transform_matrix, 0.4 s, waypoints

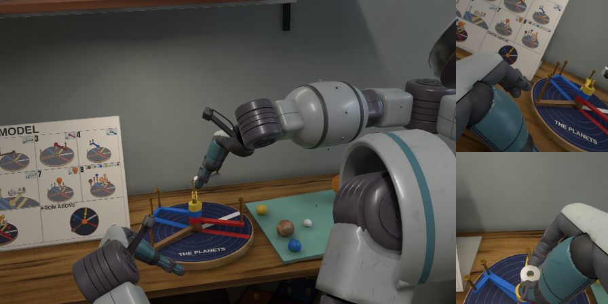R 617 398 165, 14 51 -85, 96 -28 -2, 11, tips 22 35 153, 23 78 154, 9 55 79. L 416 534 103, 47 -63 -62, -82 -57 -6, 119, tips 21 14 152, 30 -130 154, 6 -130 154. Base. Camera -573 572 757, 90 -18 -40, -20 -98 -2
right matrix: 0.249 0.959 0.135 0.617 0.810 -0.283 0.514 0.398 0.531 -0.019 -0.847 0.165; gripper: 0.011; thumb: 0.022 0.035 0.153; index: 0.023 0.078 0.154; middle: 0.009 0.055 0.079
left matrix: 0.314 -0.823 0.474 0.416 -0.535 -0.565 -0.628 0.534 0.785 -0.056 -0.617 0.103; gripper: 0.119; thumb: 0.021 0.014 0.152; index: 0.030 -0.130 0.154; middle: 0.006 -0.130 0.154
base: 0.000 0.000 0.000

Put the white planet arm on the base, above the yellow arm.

right matrix: 0.326 0.927 0.187 0.619 0.786 -0.376 0.491 0.413 0.525 -0.013 -0.851 0.154; gripper: 0.000; thumb: 0.024 0.058 0.147; index: 0.027 0.058 0.147
left matrix: 0.313 -0.823 0.475 0.416 -0.534 -0.566 -0.628 0.534 0.785 -0.057 -0.616 0.103; thumb: 0.021 0.013 0.152
